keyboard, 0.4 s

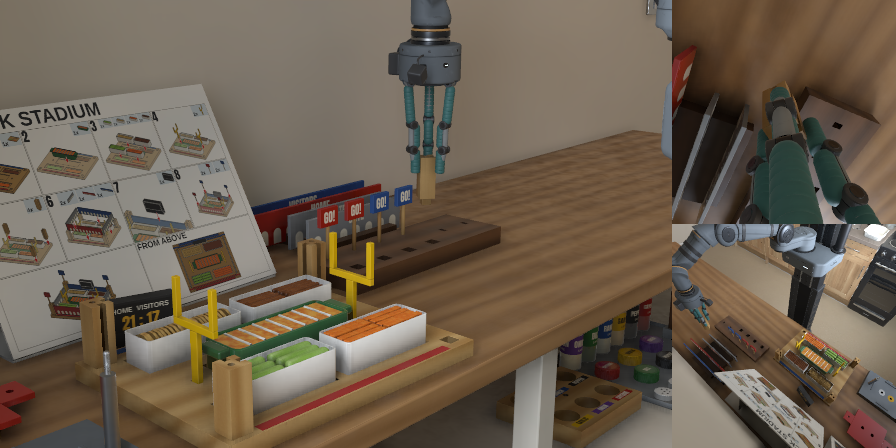R 152 346 1625, 0 100 1, 91 0 42, 30. Base. Camera 456, 0 27 96, 100 0 0

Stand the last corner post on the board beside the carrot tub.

> a2 r59 s53 q12 x5
